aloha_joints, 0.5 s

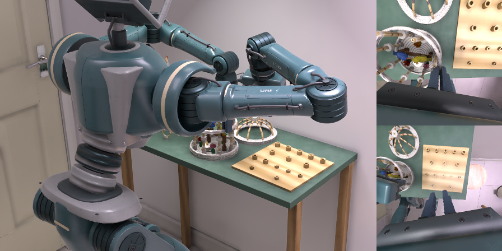R joints 100 68 -84 136 -86 90 -126, 351 -225 208, 22 6 -97, 26 -97 0, 18. L joints 98 3 -102 97 96 -77 77, 370 -68 105, 1 0 -100, -25 -97 0, 5. Torso joints 244. Base. Camera -906 -1119 864, 66 63 -41, 68 -73 -4
[1.709, 0.056, -1.787, 1.689, 1.678, -1.346, 1.349, 0.05, 1.753, 1.182, -1.469, 2.372, -1.508, 1.573, -2.205, 0.16, 0.244, 0.000, 0.000, 0.000]

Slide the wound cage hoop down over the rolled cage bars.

[1.678, 0.050, -1.811, 1.683, 1.645, -1.322, 1.355, 0.06, 1.753, 1.181, -1.469, 2.371, -1.508, 1.574, -2.205, 0.16, 0.244, 0.000, 0.000, 0.000]
